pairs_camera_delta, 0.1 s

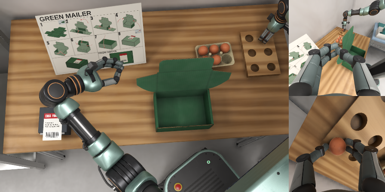R 572 -284 1420, 0 29 96, -66 72 -22, 42, tips 0 -30 145, 12 29 147, -12 30 147. L -83 -94 998, 76 -37 54, 56 79 -24, 0, tips 0 4 145, 12 -5 146, -12 -4 146. Base. Camera 1322, 0 -29 -96

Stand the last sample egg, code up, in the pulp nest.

R: position x=+0 y=-1 z=-1 grip=-19 thumb thumb_x=+0 thumb_y=+7 thumb_z=-1 index index_x=+0 index_y=-6 index_z=-1 middle middle_x=+0 middle_y=-7 middle_z=-1 | L: position x=+0 y=+0 z=+0 thumb thumb_x=+0 thumb_y=-1 thumb_z=+0 index index_x=+0 index_y=+0 index_z=-1 middle middle_x=+0 middle_y=+2 middle_z=-1 | base forward=+0 left=+0 turn_left=+0.0
